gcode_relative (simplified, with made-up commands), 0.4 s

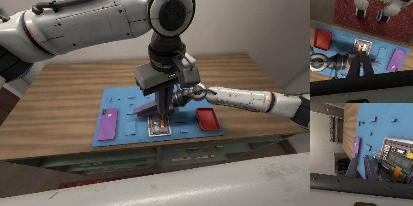R 414 27 55, 4 90 -43, -2 -43 -90, 20. L 343 -62 182, -2 -1 -100, -35 94 -1, 10. Base. Head -8 54. Camera 141 -10 498, 58 -8 -81, -13 -99 0

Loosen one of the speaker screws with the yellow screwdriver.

T1 G91 G1 X0.0 Y0.4 Z0.2
T2 G91 G1 X-3.4 Y-17.1 Z-30.1 A1.1 B-0.8 C-14.7 S0.0
